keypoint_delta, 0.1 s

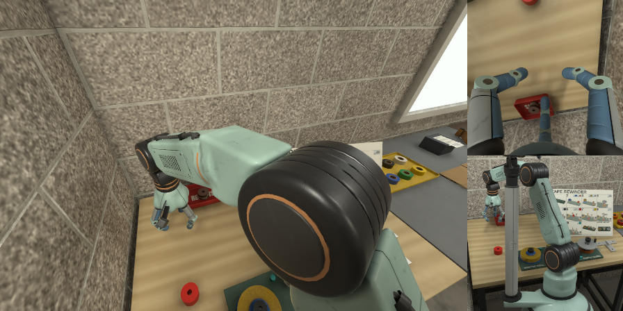R -167 488 337, 1 100 -1, -90 1 44, 64, tips 0 -40 146, 34 20 146, -35 20 146. Base. Camera 618, 0 59 81, 100 0 0

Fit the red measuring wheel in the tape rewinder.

R501498496504500499495500503t500500500i501501500m500500500 B460489501
